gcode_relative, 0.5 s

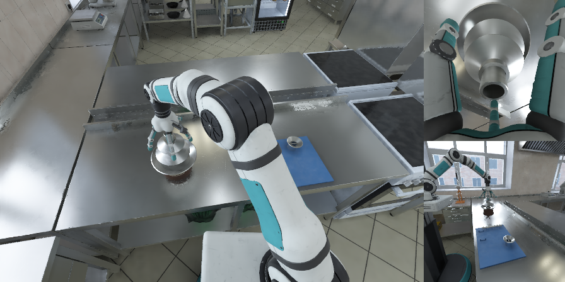R 550 390 1095, 0 1 -100, -2 100 1, 158, tips 0 -91 147, 109 -36 132, 53 72 147, -53 73 147, -110 -36 132. Base. Camera 19 192 1744, 63 2 -78, 3 -100 0

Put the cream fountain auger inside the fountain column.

G91 G1 X7.4 Y-19.2 Z68.2 A-0.6 B0.5 C-1.0 S131.6
M100 (thumb) 0.0 19.3 -0.1
M100 (middle) -9.8 -13.5 -0.5
M100 (ring) 9.9 -13.8 -0.9
